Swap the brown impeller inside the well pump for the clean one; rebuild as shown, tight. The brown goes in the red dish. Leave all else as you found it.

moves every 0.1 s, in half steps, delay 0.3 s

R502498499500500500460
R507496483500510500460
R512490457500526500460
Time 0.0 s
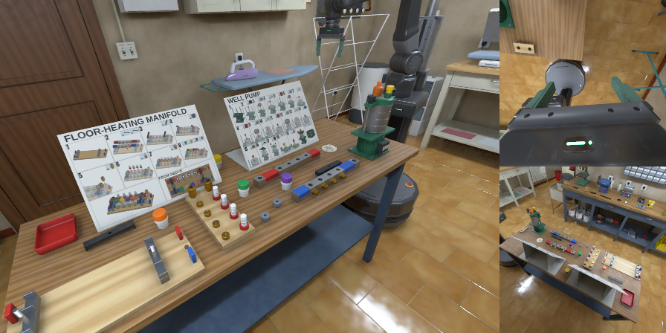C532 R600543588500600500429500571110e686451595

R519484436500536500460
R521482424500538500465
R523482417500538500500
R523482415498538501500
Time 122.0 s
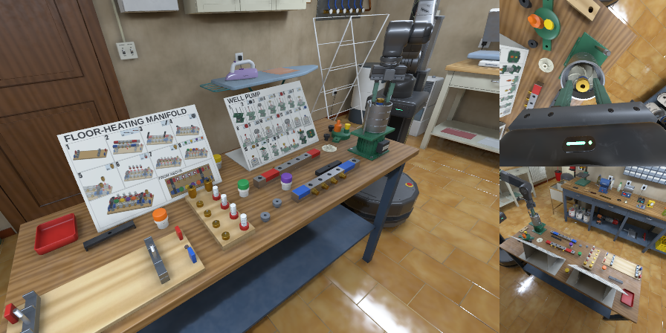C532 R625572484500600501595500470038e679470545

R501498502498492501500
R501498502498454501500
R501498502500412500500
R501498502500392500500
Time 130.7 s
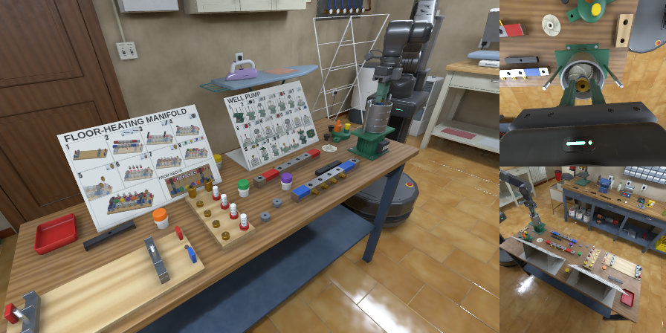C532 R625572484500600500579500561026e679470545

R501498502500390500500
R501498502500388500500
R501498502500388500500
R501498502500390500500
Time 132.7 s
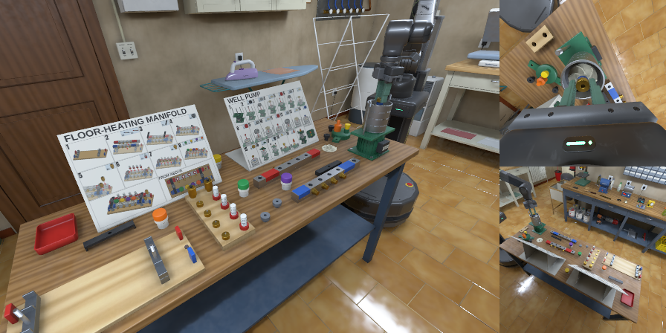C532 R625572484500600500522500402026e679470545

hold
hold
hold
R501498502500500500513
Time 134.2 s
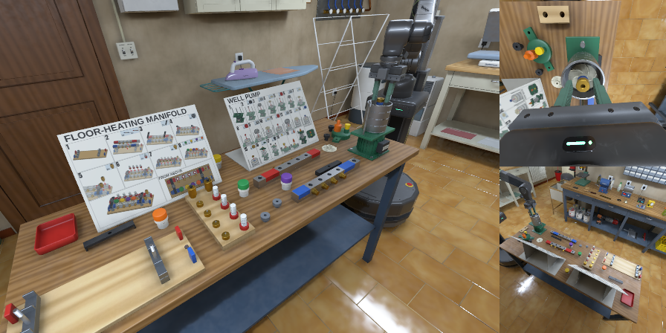C532 R625572484500600500556500417039e679470545

R501500502500612500500
R501500502500612500500
R501498502500610500500
R501498502500610500500
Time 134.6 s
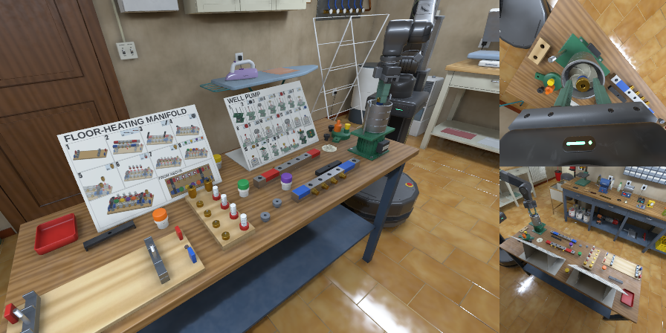C532 R625572484500600500487500401039e679470545

R501498502500610500500
R501498502500610500500
R501498502500610500500
R501498502500612500500
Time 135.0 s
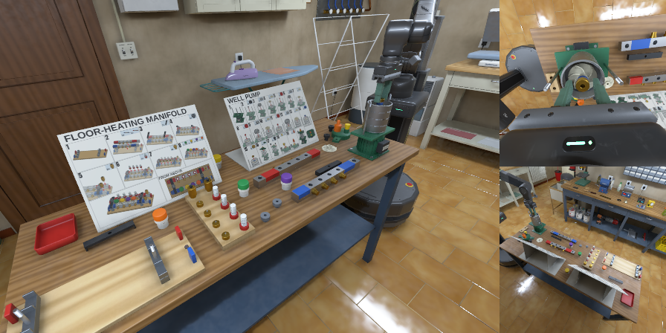C532 R625572484500600500417500443039e679470545

R501498502500612500500
R501500504500610500500
R501500504500610500500
R501498502500610500500
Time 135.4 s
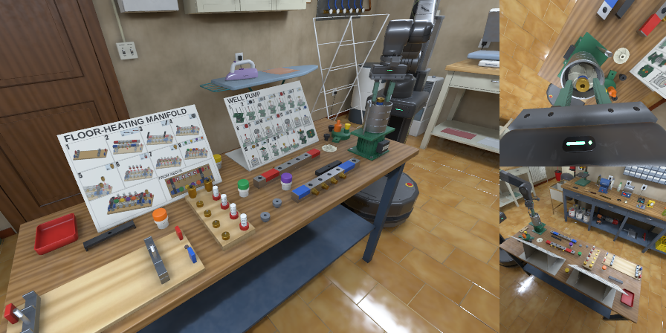C532 R625572484500600500403500523039e679470545

R501498502500610500500
R501498502500610500500
R501498502498612501500
R501498502498612501500
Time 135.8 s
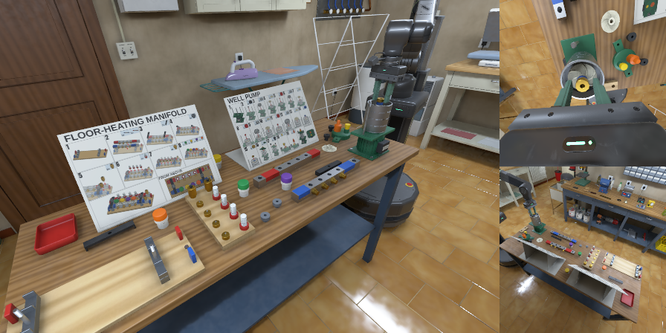C532 R625572484500600500461500592039e679470545

R501498502500610500500
R501498502500610500500
R501500502500610500500
R501498502498610501500
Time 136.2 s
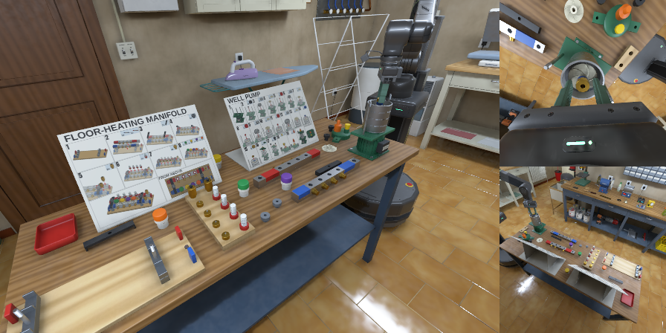C532 R625572484500600500533500594039e679470545

R501498502498612501500
R501498504500612500500
R501498502500586500500
R501498502500540500500
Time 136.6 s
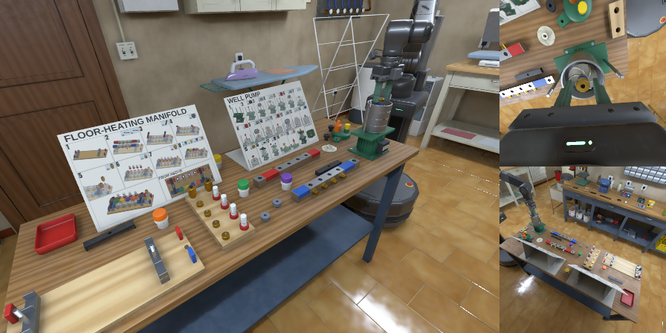C532 R625572484500600500595500530039e679470545

R501498502500510500500
hold
R501500502500498500461
hold
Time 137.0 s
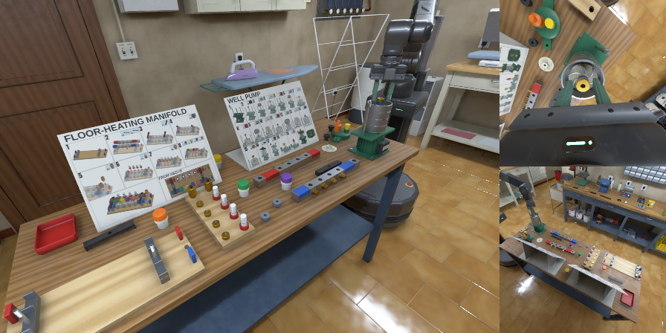C532 R625572484500600500596500471039e679470545

hold
hold
hold
hold
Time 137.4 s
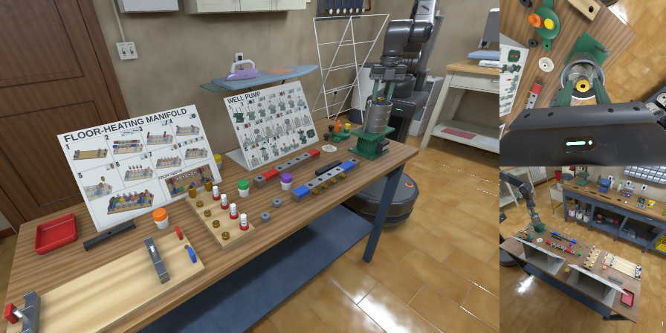C532 R625572484500600500596500471039e679470545

hold
hold
R501498502500476500500
R501498502500432500500
R501498502500402500500
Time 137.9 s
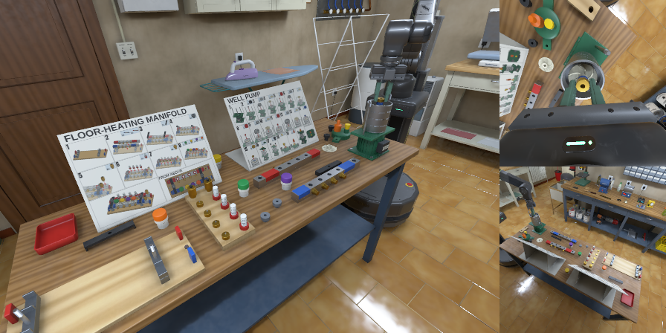C532 R625572484500600500596500471025e679470545

R501496502500392500500
R501496502500390500500
R501496502498390501500
R501496502500390500500
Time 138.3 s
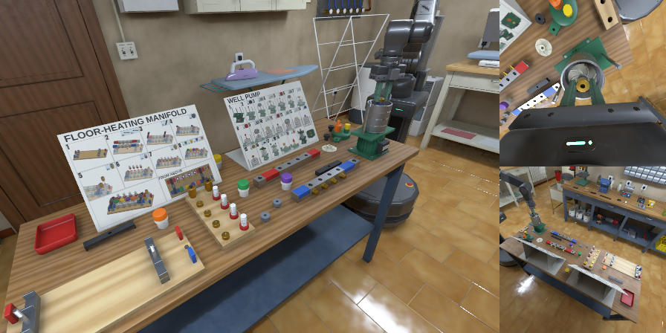C532 R625572484500600500597500524025e679470545

R501496502500390500500
R501496502500390500500
R501496502500390500500
R501496502500390500500
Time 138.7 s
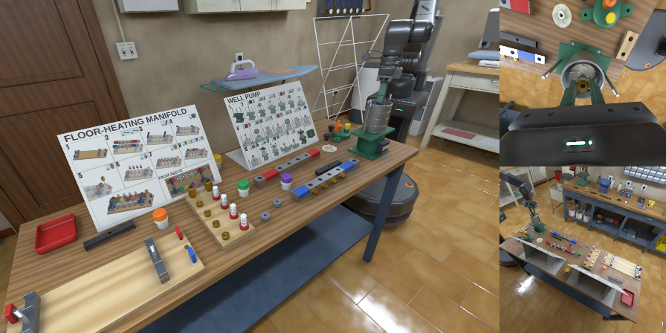C532 R625572484500600500557500582025e679470545

R501496502500390500500
R501494502500390500500
R501494502500390500500
R501494502500390500500
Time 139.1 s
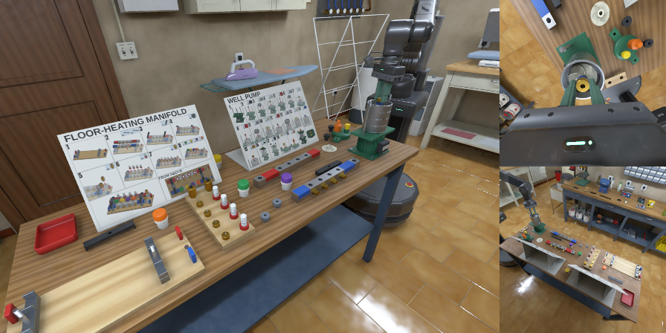C532 R625572484500600500468500595024e679470545

R501494502500390500500
R501494502500390500500
R501494502500390500500
R501494502500390500500
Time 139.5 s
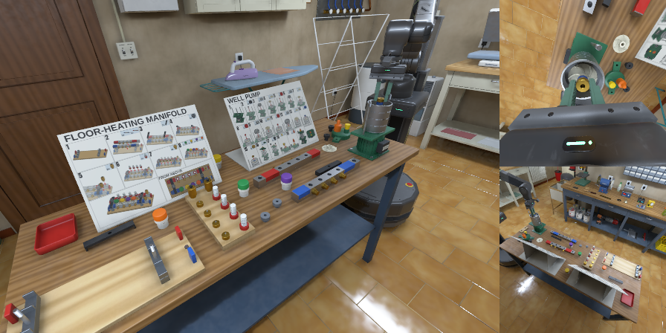C532 R625572484500600500409500540024e679470545

R501494502500390500500
R501492502500414500500
R501490504500458500500
R501494504
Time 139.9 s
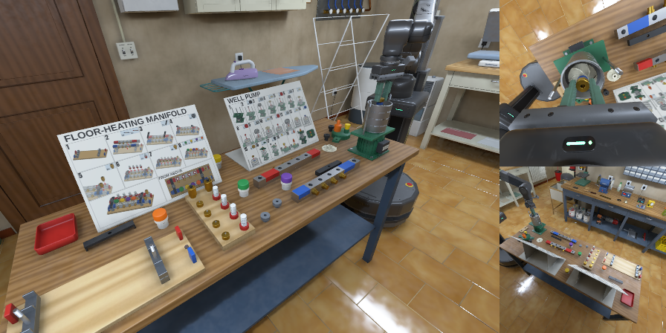C532 R625572484500600500408500460024e679470546

hold
hold
R494478502
R484462504500502500500
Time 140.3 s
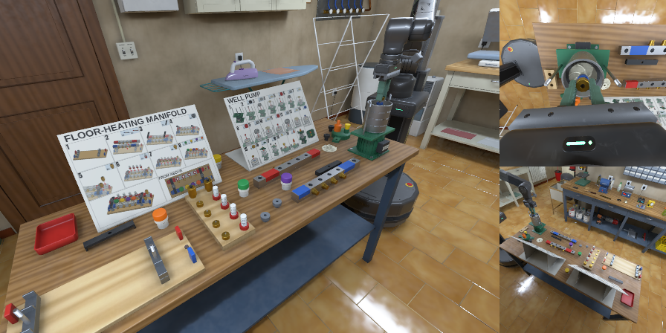C532 R625570484500600500424500435024e679469546

R465470504500516500500
R446490505500530500500
R436502506500536500500
R436508506500536500500
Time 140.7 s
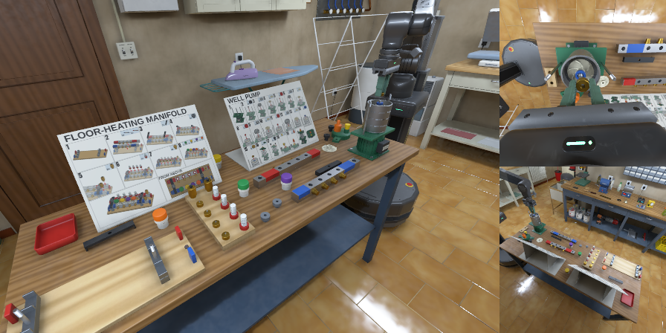C532 R622565484500600500422500437024e679469547

R439514507500536500500
R441522507501536502500
R443528506501536502500
R446534505500536500500
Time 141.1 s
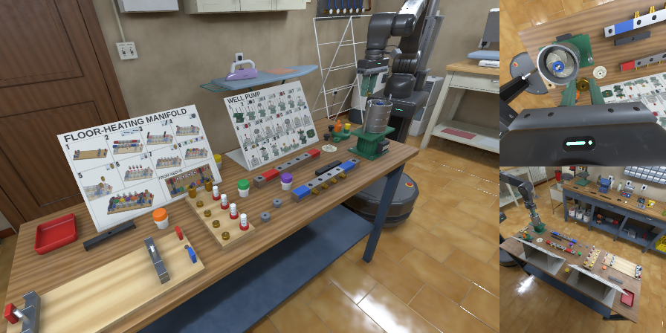C532 R609566485501600500408501460024e672473545

R451540505500536500500
R455544506498536501500
R462548505498536501500
R465552504501536502500
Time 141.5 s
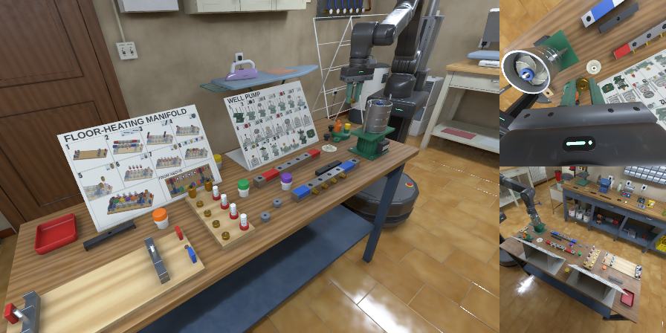C532 R596573485501600501401501486024e663480541

R468556505501538502500
R472556504500538500500
R474556503498536501500
R474558503498536501500
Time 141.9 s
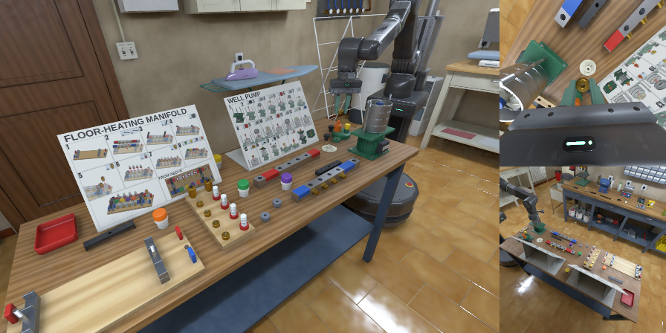C532 R587585486500600501401500514024e656488538

R472558504500536500500
R472558504500536500500
R473556501500536500500
R474556503501536502500
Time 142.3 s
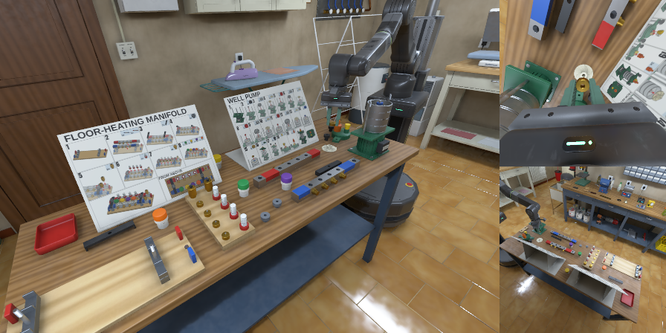C532 R581598487500600500409500541024e650497536

R472558504501536502500
R474558503498536501500
R475558503498536501500
R482556502500534500500
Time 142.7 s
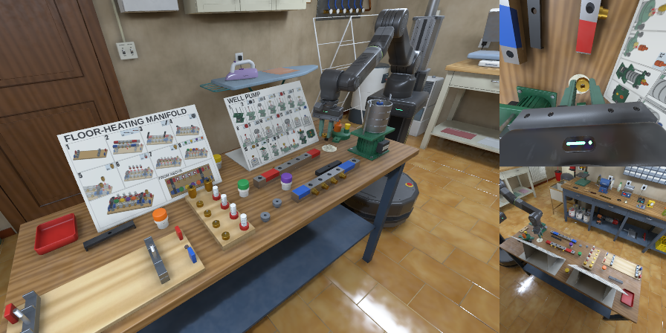C532 R575611487500600501424500564024e644507533

R490550502500520500500
R496540501
R501520502
hold
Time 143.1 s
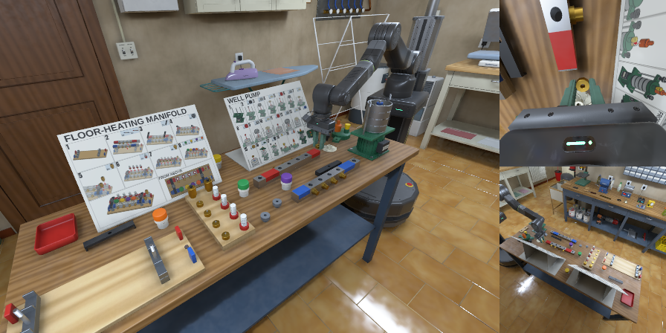C532 R570622487501600500441500581024e639519531

hold
R501500502
R501500502500500500515
hold
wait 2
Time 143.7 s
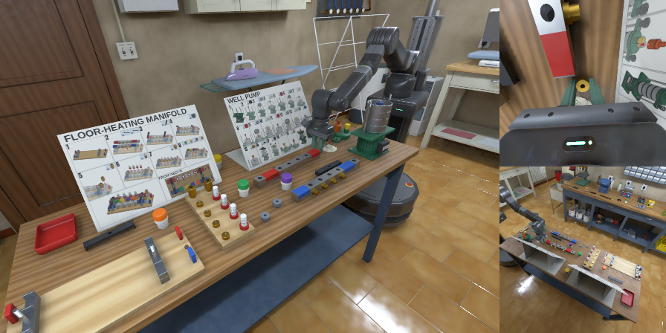C532 R569627487500600500443500582024e637522530

hold
hold
R503494501
R503470501
R503440501
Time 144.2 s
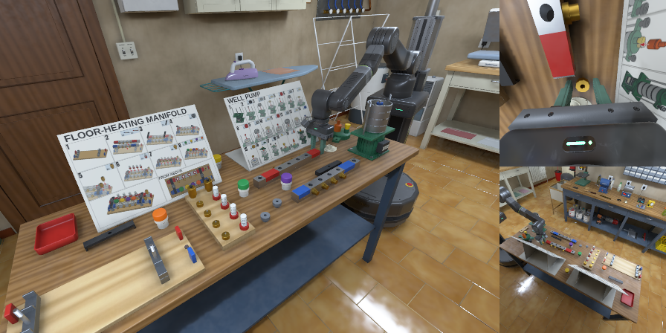C532 R569628488500600500443500582039e637522530

R506414500500500500497
R513400500
R523394500
R536394500
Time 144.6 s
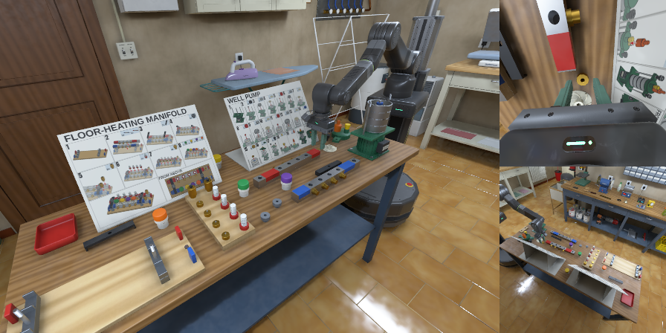C532 R570619488500600500443500582039e638518531

R548398497
R558404496
R566412495
R575418496
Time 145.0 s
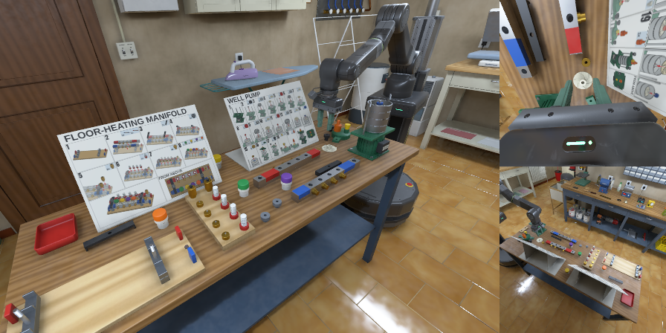C532 R575597487500600500443500582038e645503535

R582424496500502500500
R586428497
R590434495
R593440494
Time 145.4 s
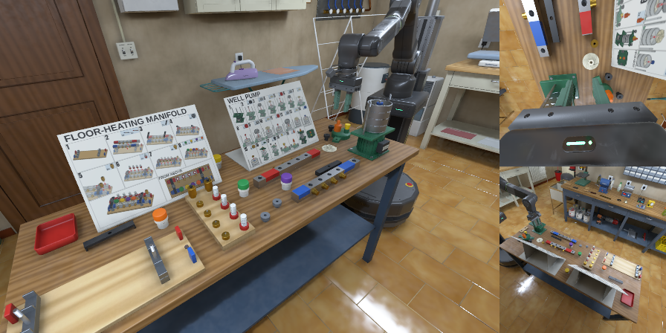C532 R590578486500600500443500582036e656487539

R593452494
R588466496
R571490498
R553512500
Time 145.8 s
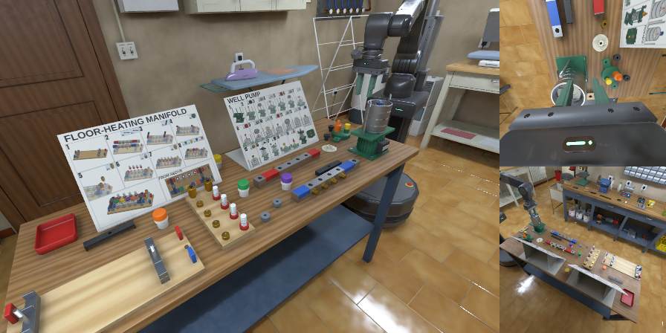C532 R607566485500600500444500583036e671474545

R530536502
R513552502
R504550501
R503538501
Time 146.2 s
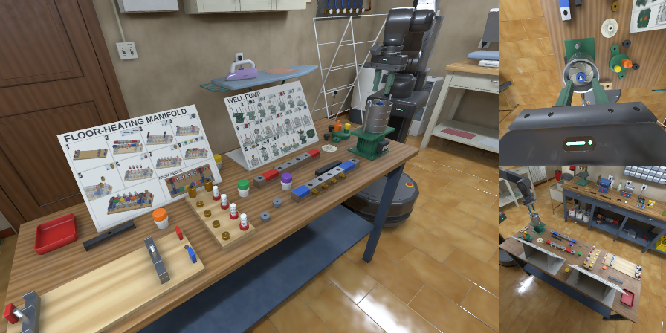C532 R624564484500600500444500583036e680468548

R501520504
R501508504
R501502502
hold
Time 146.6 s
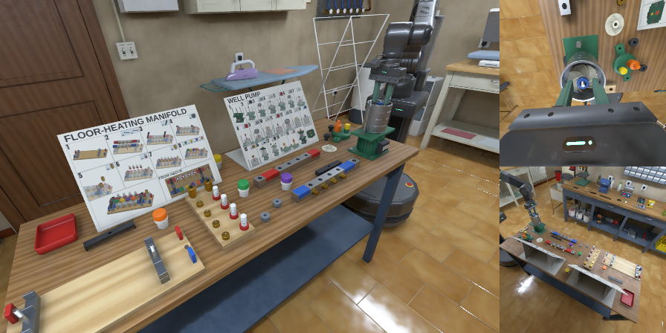C532 R625574484500600500444500583036e679470545

hold
R501498502500500500464
hold
hold
hold
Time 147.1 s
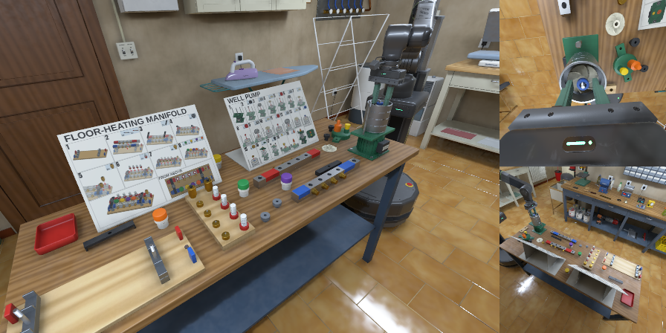C532 R625575484500600500444500583036e678471544

hold
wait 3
R499470503
R498446505
R491448516
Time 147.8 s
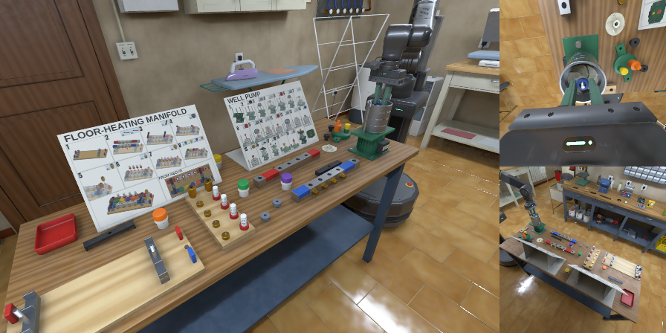C532 R625575484500600500444500583023e678471544

R481466530
R465488551
R452506568
R443520578
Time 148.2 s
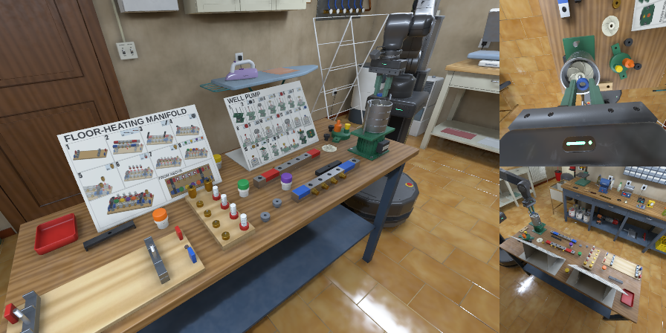C532 R623566486500600500444500583023e680468547

R443532582
R444546580
R445554577
R448560574
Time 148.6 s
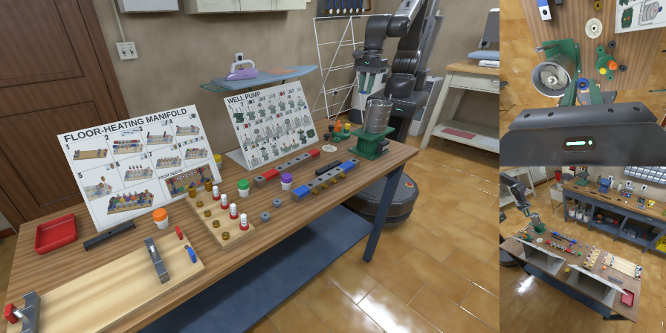C532 R613568500500600500444500583023e675466553

R449564572
R451566571
R453566570
R452566568
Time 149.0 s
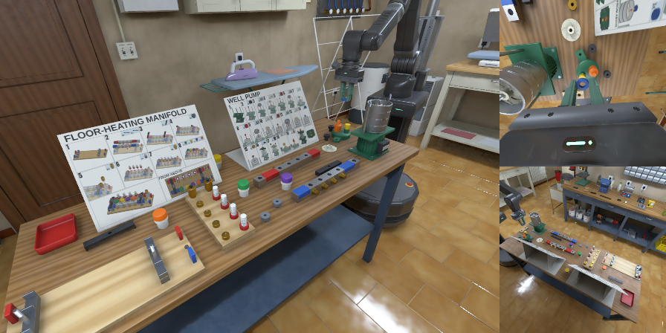C532 R601581517501600500444500583023e667469557

R452568568
R452568568
R452568568
R452568568
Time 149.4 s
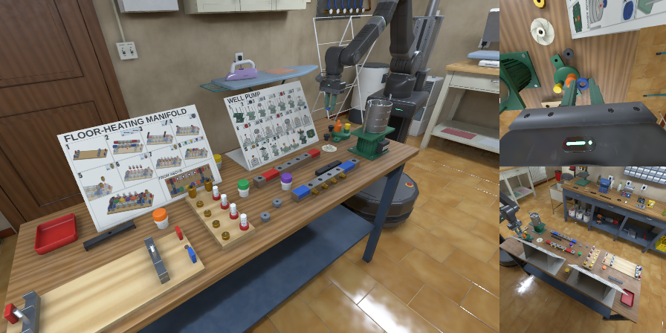C532 R590596532501600500444500583023e655475558

R454568566
R463572552
R476574534
R489562517
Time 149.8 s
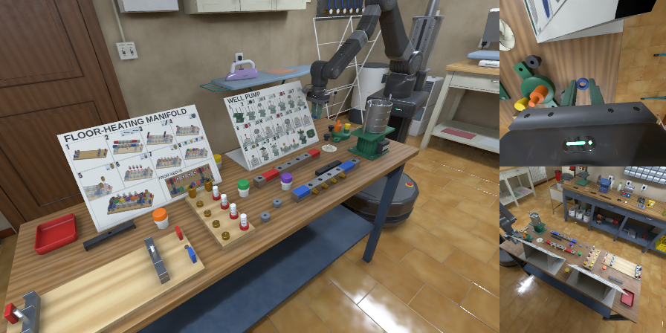C532 R579611546501600500444500583023e642484561

R498544507
R503520501
hold
R502500499
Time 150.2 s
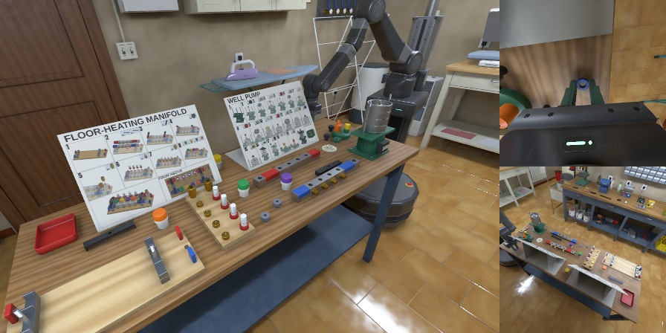C532 R574626553501600500444500583023e632494563

hold
R503500501500498500514
hold
hold
hold
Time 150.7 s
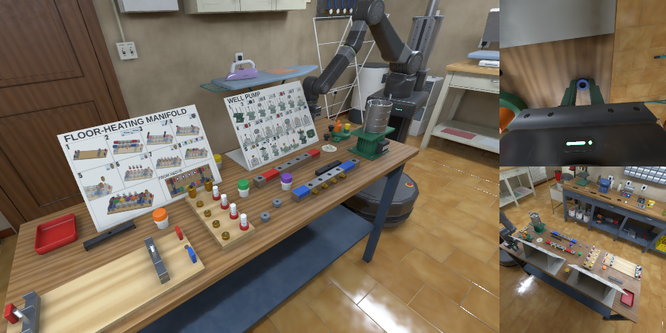C532 R574628553500600500443500582023e631496562

hold
hold
R502494499
R502472499
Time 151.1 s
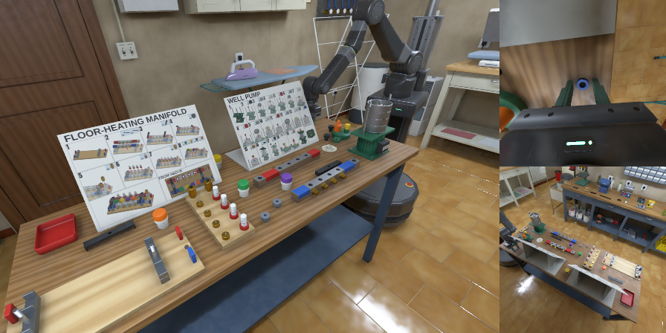C532 R574628553500600500443500582037e631496562

R503442497
R511418490
R518404479
R529406462
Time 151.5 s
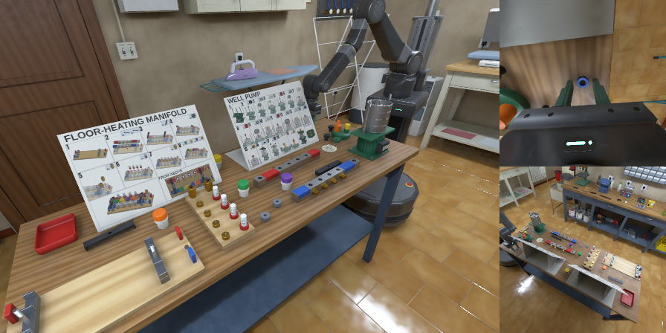C532 R574624553500600500443500582037e632495563

R540416447
R548428438
R552434432
R553438430
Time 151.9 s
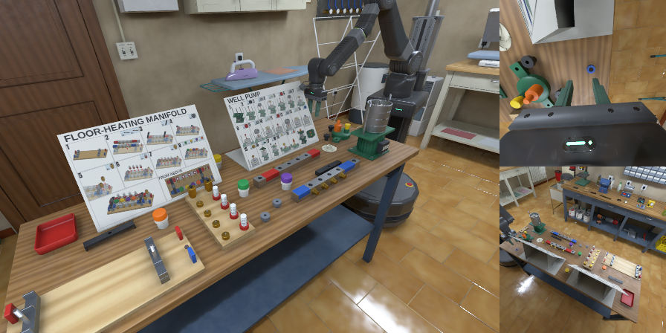C532 R579604547500600500443500582037e642483564

R555438429
R556438431
R553438430
R553438430
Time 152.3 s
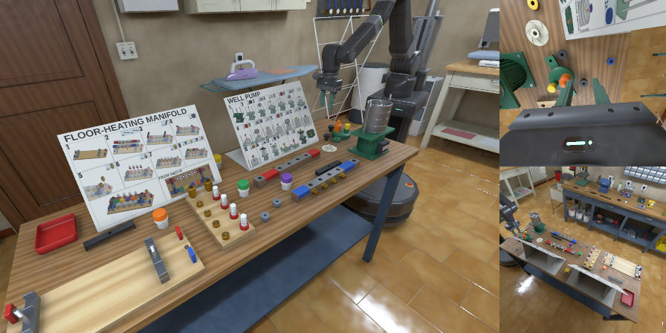C532 R589590532500600500443500582037e654474561

R555440429
R556444426
R556450425
R559458423
